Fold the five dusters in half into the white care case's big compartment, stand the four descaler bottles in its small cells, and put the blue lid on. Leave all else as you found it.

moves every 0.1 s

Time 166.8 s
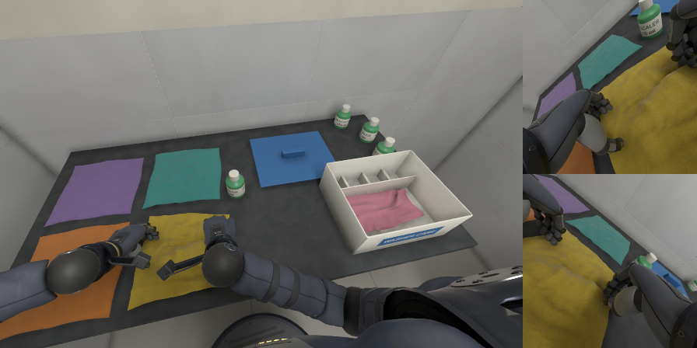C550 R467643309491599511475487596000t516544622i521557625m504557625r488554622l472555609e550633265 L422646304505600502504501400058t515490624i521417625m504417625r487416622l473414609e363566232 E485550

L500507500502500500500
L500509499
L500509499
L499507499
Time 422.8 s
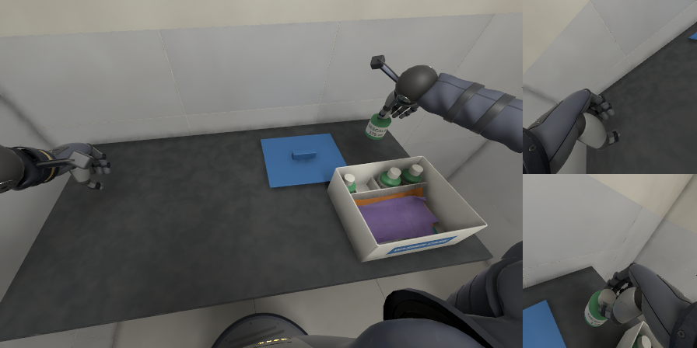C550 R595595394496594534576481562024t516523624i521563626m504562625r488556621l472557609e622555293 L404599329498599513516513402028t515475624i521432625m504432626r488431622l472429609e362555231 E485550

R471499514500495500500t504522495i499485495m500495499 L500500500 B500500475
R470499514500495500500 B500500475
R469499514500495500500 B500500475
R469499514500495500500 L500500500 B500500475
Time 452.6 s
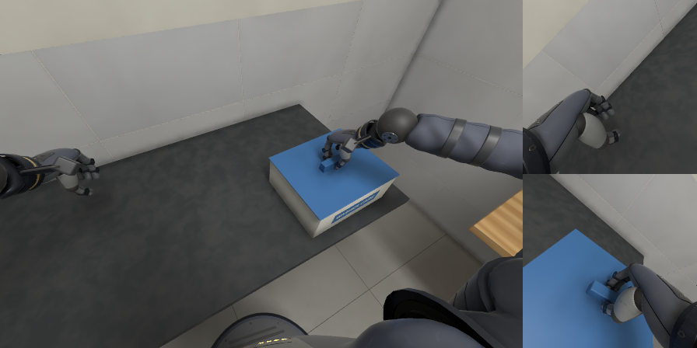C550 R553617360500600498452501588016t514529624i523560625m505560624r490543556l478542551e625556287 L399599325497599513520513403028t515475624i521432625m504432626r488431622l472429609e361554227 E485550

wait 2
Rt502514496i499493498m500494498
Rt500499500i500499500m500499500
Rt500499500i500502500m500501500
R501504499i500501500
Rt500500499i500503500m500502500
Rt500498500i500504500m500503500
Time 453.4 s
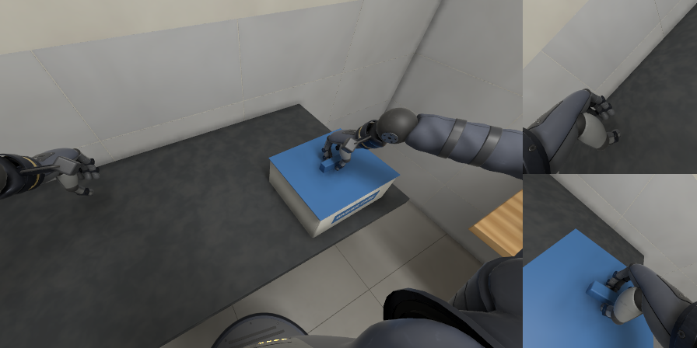C550 R553617359500600498452501588020t514526623i523561624m505562624r490543556l478542551e625556287 L399599325497599513520513403028t515475624i521432625m504432626r488431622l472429609e361554227 E485550

Rt501489500i500516500m500514500r500499504l500500502
Rt501484500i500521500m500520500l501498505
Rt502483500i501524500m501522500r500497504l501496505
Rt501492500i501519500m501517500r500499505l501498505
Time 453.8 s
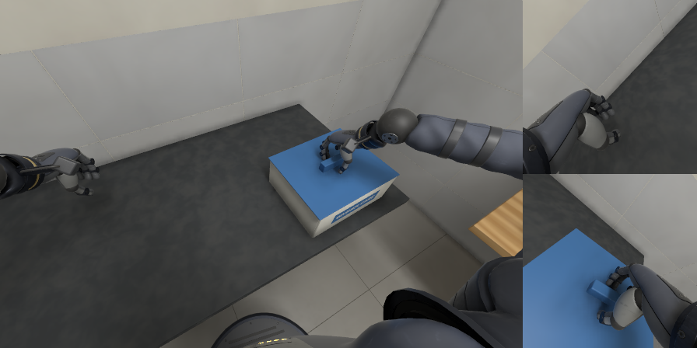C550 R553617359500600498452501588056t515511624i523582624m506581624r490541561l479539556e625556287 L399599325497599513520513403028t515475624i521432625m504432626r488431622l472429609e361554227 E485550

Rt500501501i501512500r500499505l500500503
Rt500504501m501506501r500500504l500500503
Ri501501501m501503502
Rt500505500i500500501m500504501r500500501
Rt501516498i499491501m500494501r500500499l500500499
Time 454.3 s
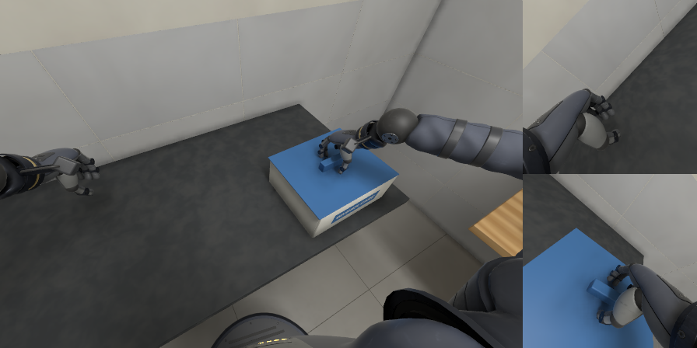C550 R553617359500600498452501588061t515513625i524590625m507587624r490540565l479539559e626556287 L399599325497599513520513403028t515475624i521432625m504432626r488431622l472429609e361554227 E485550

Rt502525495i499484500m500488499r500500497l501500497
Rt502527493i499482499m500485498
Rt501518495i499485499m500488498
R501501500t500506499i499493500m500497500l501500500
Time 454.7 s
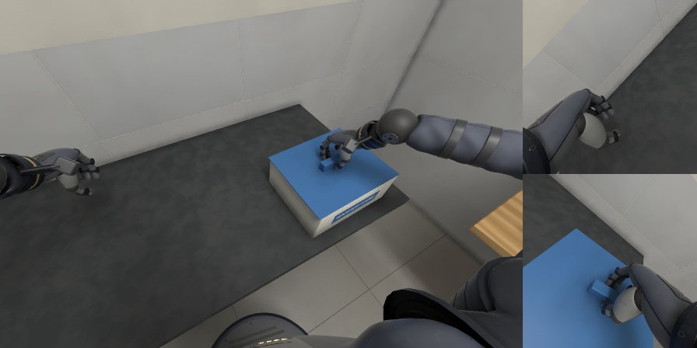C550 R553617359499600499452501588027t516532621i523575625m506572623r490540563l479539556e626556287 L399599325497599513520513403028t515475624i521432625m504432626r488431622l472429609e361554227 E485550

R500497501t499493502i500500501m500504502r500500502l500500502
R499491502t499474503i501514501m500516503
R499484501t499484502i501504500m500504501r500500502
R498478499t500483501i501508500m500508501r500500502l500500502
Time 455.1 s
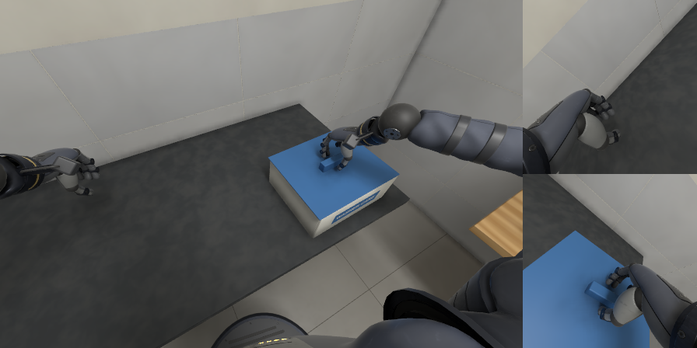C550 R553614359500600498452502588052t515515625i524582626m506582625r490540564l479539558e626555286 L399599325497599513520513403028t515475624i521432625m504432626r488431622l472429609e361554227 E485550

R497473499t500496500i500500499m500499500
R495468499t500490500i500510500m500510500
R492466498t500484500i500515500m500516500
R488465497t500478499i500520500m500523500
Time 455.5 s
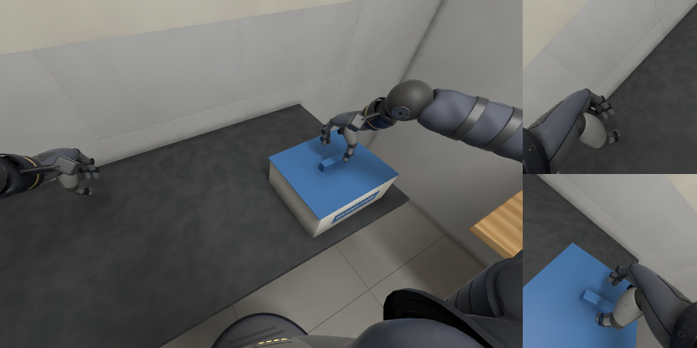C550 R551601359500600498452502588070t515504625i524590626m507590626r490540566l479539560e625554287 L399599325497599513520513403028t515475624i521432625m504432626r488431622l472429609e361554227 E485550

R485465496
R485467496i500507499
R485469496i500503499
R486473497
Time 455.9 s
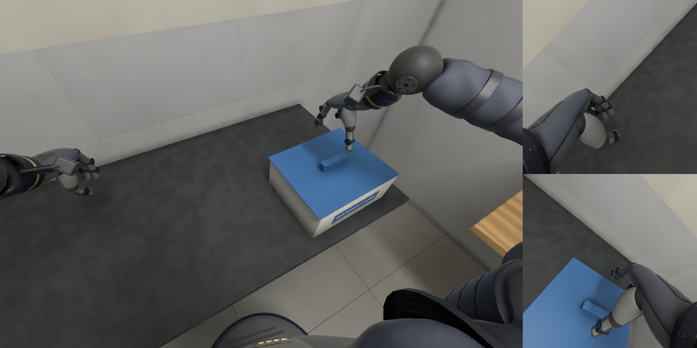C550 R545587357500600498452502588096t515488623i524604625m507606626r490540566l479539560e623552292 L399599325497599513520513403028t515475624i521432625m504432626r488431622l472429609e361554227 E485550

R487478497
R490484497e494492507
R493488498e497493505
R497493499
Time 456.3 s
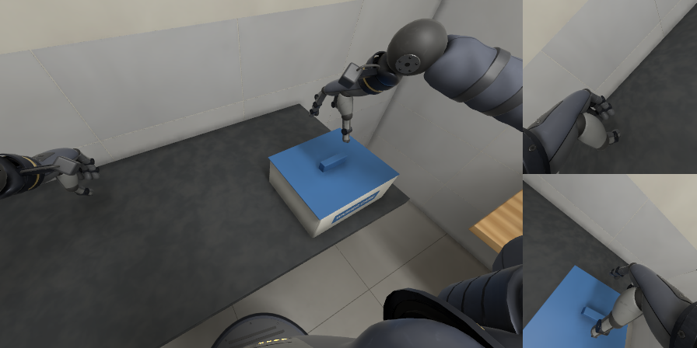C550 R540579356500600498452502588096t515488623i524606624m507606626r490540566l479539560e620549296 L399599325497599513520513403028t515475624i521432625m504432626r488431622l472429609e361554227 E485550

hold
hold
hold
hold
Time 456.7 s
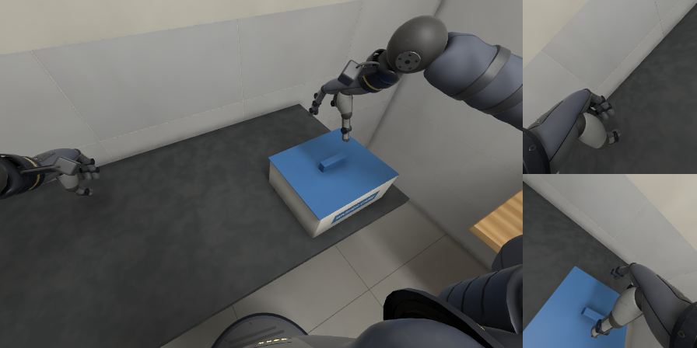C550 R540579356500600498452502588096t515488623i524606624m507606626r490540566l479539560e620549296 L399599325497599513520513403028t515475624i521432625m504432626r488431622l472429609e361554227 E485550

hold
hold
hold
hold
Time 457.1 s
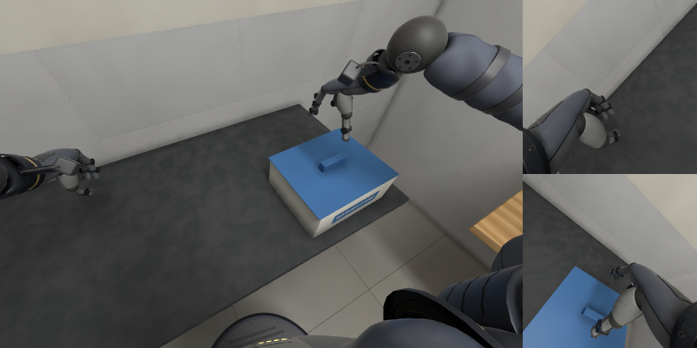C550 R540579356500600498452502588096t515488623i524606624m507606626r490540566l479539560e620549296 L399599325497599513520513403028t515475624i521432625m504432626r488431622l472429609e361554227 E485550

done
